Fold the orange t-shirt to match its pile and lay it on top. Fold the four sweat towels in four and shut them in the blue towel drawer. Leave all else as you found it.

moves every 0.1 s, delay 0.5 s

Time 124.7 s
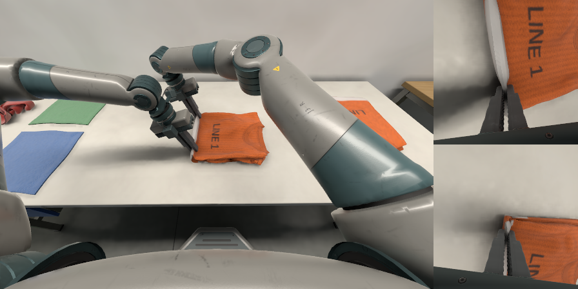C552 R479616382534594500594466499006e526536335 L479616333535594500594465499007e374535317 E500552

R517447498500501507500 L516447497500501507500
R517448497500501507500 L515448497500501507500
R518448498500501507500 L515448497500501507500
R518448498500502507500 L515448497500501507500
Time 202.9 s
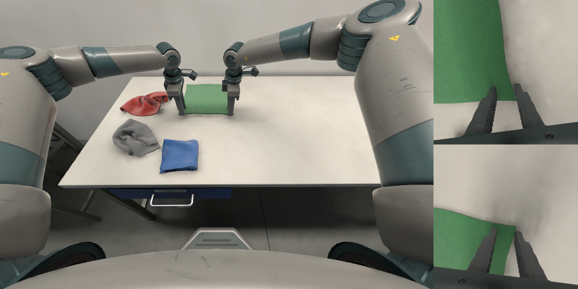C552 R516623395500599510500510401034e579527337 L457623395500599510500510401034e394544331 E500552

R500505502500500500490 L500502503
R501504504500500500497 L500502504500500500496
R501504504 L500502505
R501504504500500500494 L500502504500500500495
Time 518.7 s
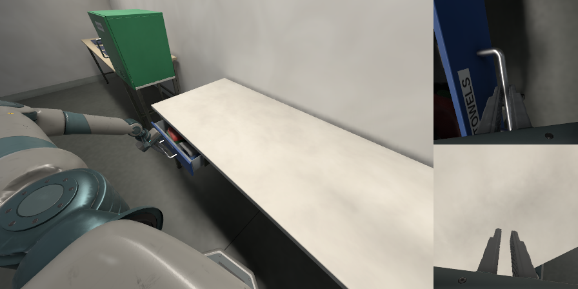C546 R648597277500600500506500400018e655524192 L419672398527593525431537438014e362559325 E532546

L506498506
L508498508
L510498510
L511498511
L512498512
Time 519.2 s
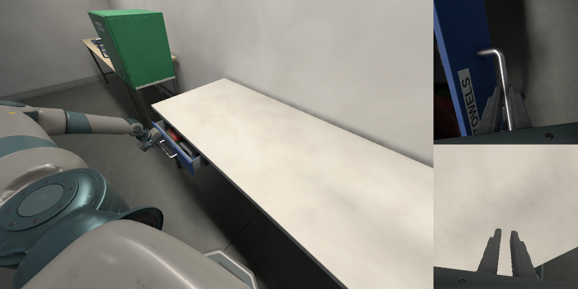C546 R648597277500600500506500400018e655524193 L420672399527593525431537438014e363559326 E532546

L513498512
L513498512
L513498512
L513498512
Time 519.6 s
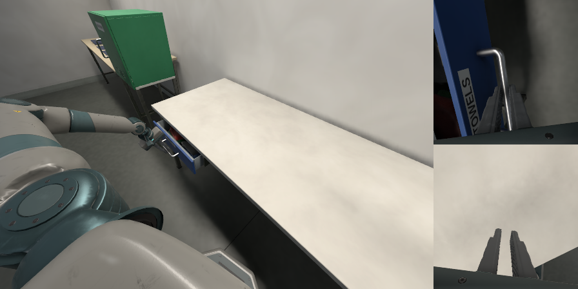C546 R648597277500600500506500400018e655524193 L423672401527593525431537438014e365559328 E532546

L513498512
L513498512
L512498512
L511498511
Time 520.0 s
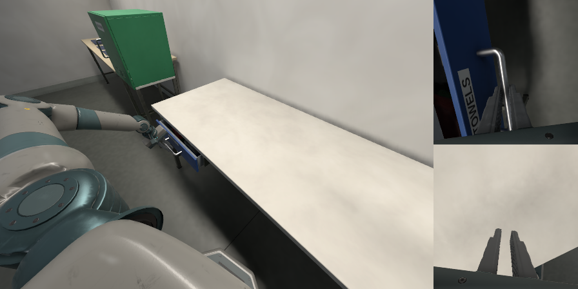C546 R648597277500600500506500400018e655524192 L427672405527593525431537438014e367560332 E532546

L510498510
L509498509
L507498507
L504498505
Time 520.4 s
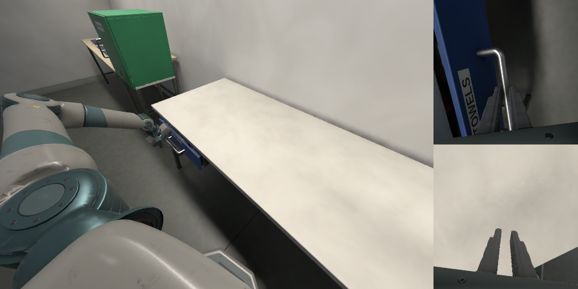C546 R648597277500600500506500400018e655524192 L431672408528593524431537438014e371560336 E532546

hold
hold
hold
L501498502
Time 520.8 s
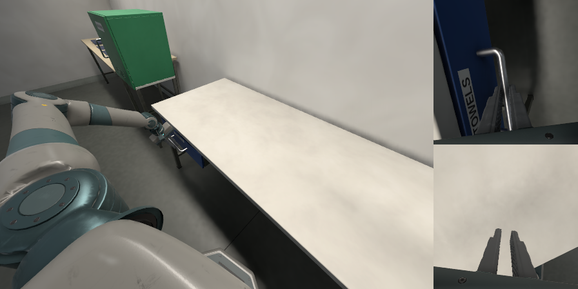C546 R648597277500600500506500400018e655524192 L433672411527593524431537438014e373560339 E532546

L500498501501500499520
L499498501
L498499498
hold
hold
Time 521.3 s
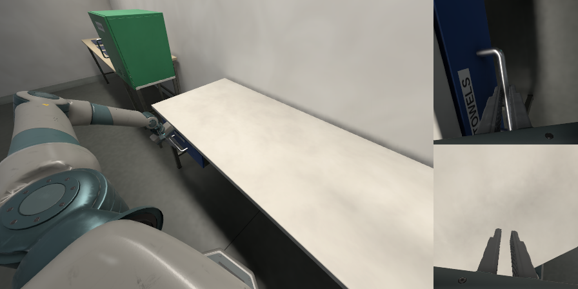C546 R648597277500600500506500400018e655524193 L434672411527593524431536437014e373560339 E532546

hold
hold
hold
R500500499500500500506 L498493498
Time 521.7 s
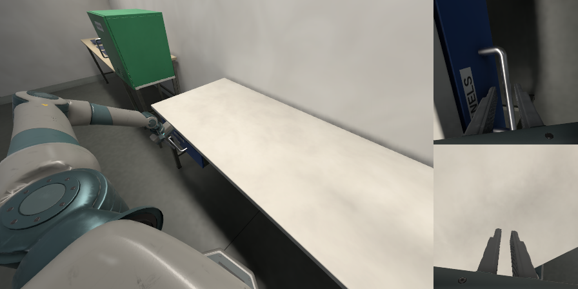C546 R648597277500600500506500400018e655524192 L433672411528593525431537438034e373560338 E532546

R500499499500500500516 L495486496
L493477493
R500498498500500500513 L491470491501500500503
L490463489
R500498499500500500513 L490457489500500500506
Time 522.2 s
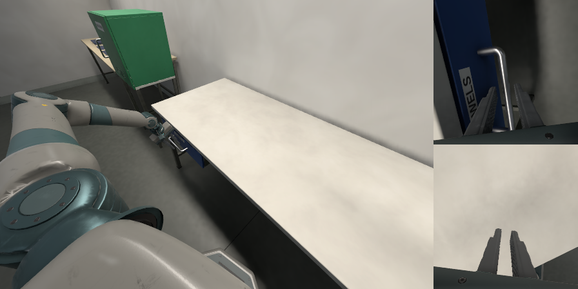C546 R648597277500600500506500400022e655524192 L433672411528593525431537438034e373560338 E532546

L490454488
R500499499500500500513 L491452489500500500506
R500499499 L493453489
R500499499500500500513 L495452490500499500516
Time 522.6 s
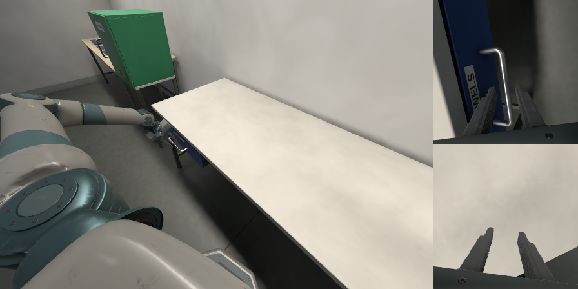C546 R648596277500600500506500400047e655524192 L431664409528593526431538438037e368559332 E532546

R500498499 L498453490498497501500
R500498499500500500513 L500453490496494501520e496500492
L502454489494490502500e499500498
R500499499501500500513 L504454487492488502519e502500502
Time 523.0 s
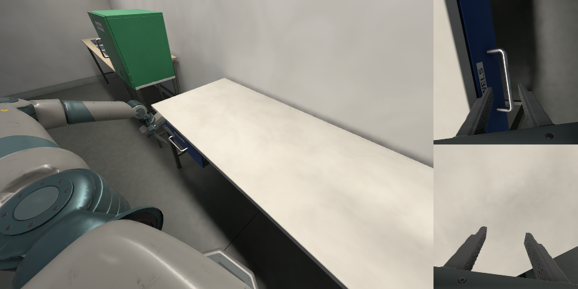C546 R648596277500600500506500400073e655524193 L428650406528593526431538438048e362557324 E532546

R500498498 L505454485491487503500e504499506
R500498498500500500510 L507455484491487503516
R500498498500500500500 L508457483492487503500
R500498499500500500506 L508461484492488503509
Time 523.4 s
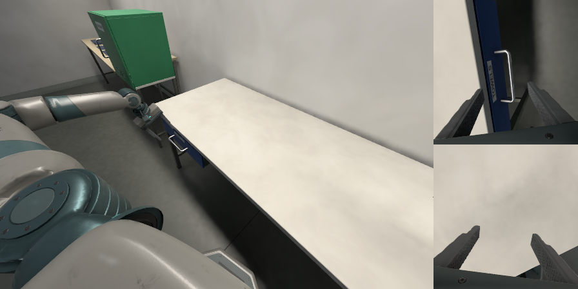C546 R648596277500600500506500400099e655523193 L428635403526594524434535433084e359557320 E532546

L507467486493490503500
L506474488495492502500
L505483491
hold
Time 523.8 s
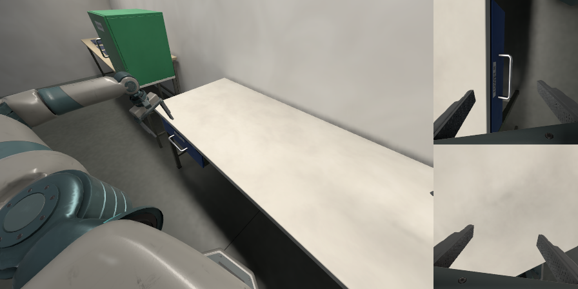C546 R648595277500600500506500400122e655523192 L429621399520596519444527422119e360556322 E532546

L501496497499499500500
L500498499
hold
hold
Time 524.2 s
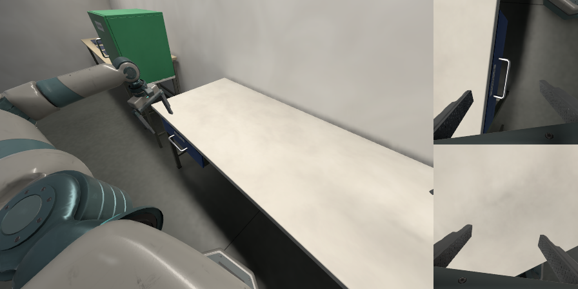C546 R648595277500600500506500400128e655523192 L431612395516598515451521415128e361555324 E532546

E498500
E486499
E464497
E433495
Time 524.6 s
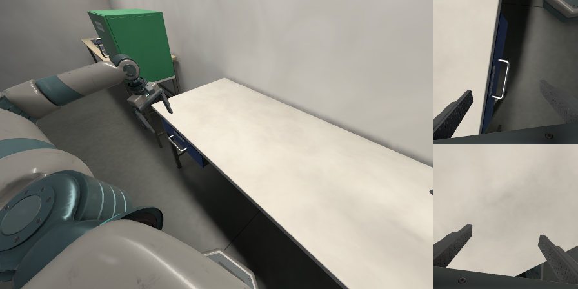C546 R648595277500600500506500400128e655523192 L432611394516598514452520415128e362555324 E532546

E402492
E374489
E352487
E337486
E331486
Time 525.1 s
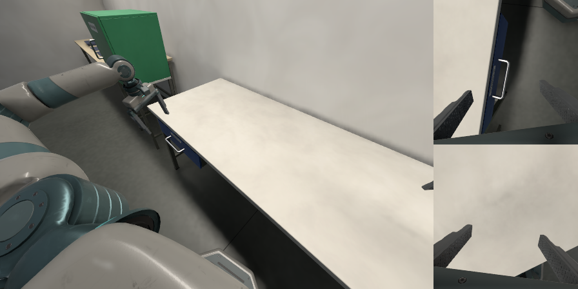C546 R644595288500600500514500401128e658523204 L419611389514598515459520411128e355555314 E528546

E333486
E344487
E362488
E388490
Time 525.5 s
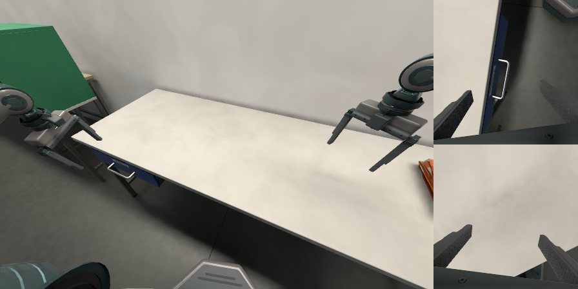C543 R596596352500600500561500421128e649524286 L351612327505598520508520402128e332556230 E498543

E420493
E453496
hold
hold
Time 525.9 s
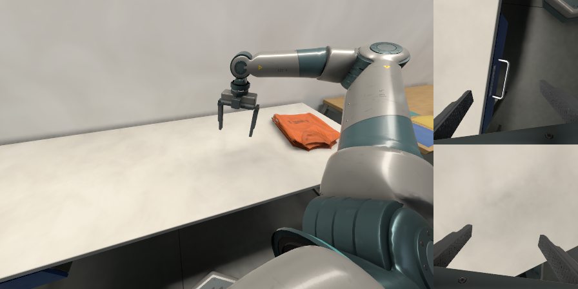C540 R496597384500600500597500478128e579526368 L323614210491598519569520430128e370557123 E458540

hold
hold
hold
hold
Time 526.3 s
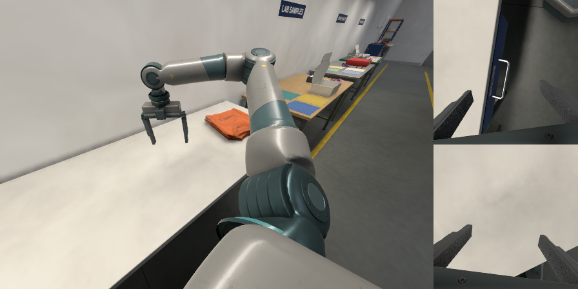C538 R444598374500600500599500511128e529526386 L339614152485598515588520457128e413557086 E439538

hold
hold
hold
hold
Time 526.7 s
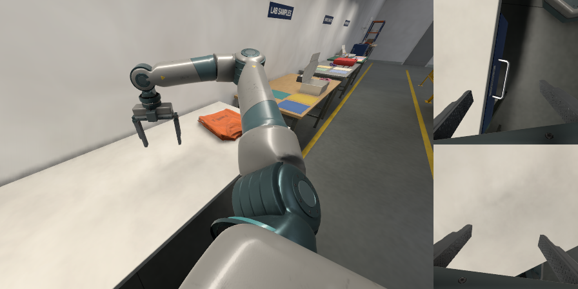C538 R442598373500600500599500513128e526526386 L340614149485598515589520458128e415557084 E438538

hold
hold
hold
hold
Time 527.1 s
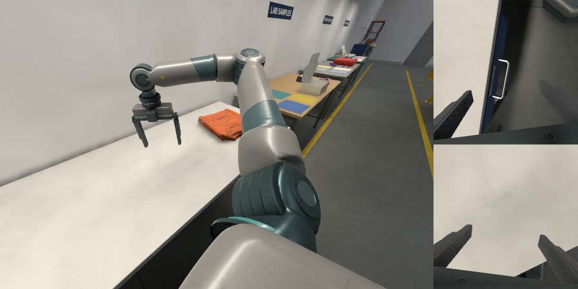C538 R442598373500600500599500513128e526526386 L340614149485598515589520458128e415558084 E438538

hold
hold
hold
hold
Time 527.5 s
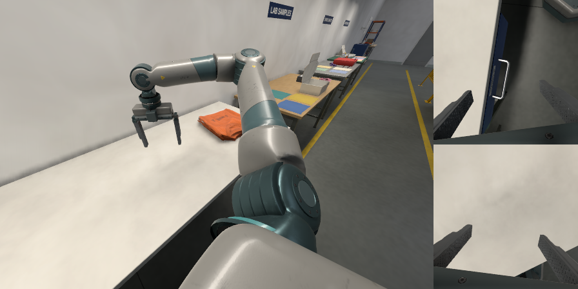C538 R442598373500600500599500513128e526526386 L340614149485598515589520458128e415558084 E438538

done
